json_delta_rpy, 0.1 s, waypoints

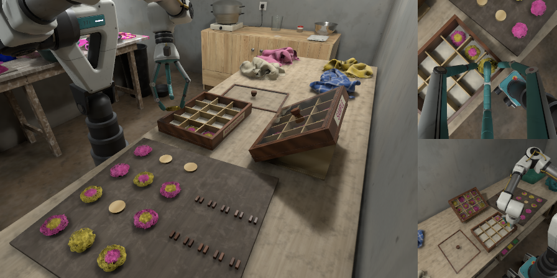R 327 89 89, 27 -25 -93, -93 -32 -18, 54, tips 0 -34 200, 31 18 200, 27 -15 166. Base. Camera 879 -474 472, -48 68 -56, 82 57 -1

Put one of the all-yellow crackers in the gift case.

{"arm": {"position": {"x": -0.1, "y": 0.4, "z": -6.5}, "rotation": {"roll": 0.3, "pitch": 0.0, "yaw": 0.1}, "grip": 0.23, "thumb": {"thumb_x": 0.0, "thumb_y": 5.7, "thumb_z": -1.0}, "index": {"index_x": -5.5, "index_y": -7.7, "index_z": -1.3}, "middle": {"middle_x": 0.2, "middle_y": -0.3, "middle_z": 0.5}}, "base": {"forward": 0.0, "left": -0.1, "turn_left": 0.0}}
